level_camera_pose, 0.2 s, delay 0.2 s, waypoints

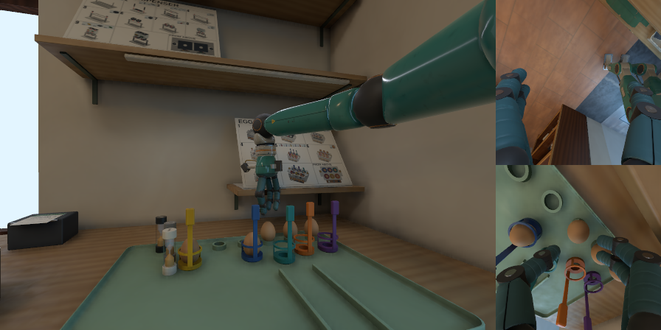R 58 121 596, 4 100 -2, 46 0 89, 47, tips 0 -33 146, 12 32 147, -12 32 147. L -429 -12 -330, 0 100 0, 70 0 72, 126, tips 0 75 145, 12 -74 147, -12 -74 147. Base. Head -46 0. Camera 231, 0 0 100, 100 0 0
R515530399504600498546500589047t500500500i500500500m500500500 L393497168500600500570500572126t500500500i500500500m500500500 B500500500 E500500

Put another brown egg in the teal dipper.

R514533399504600498546500589048 B500501500
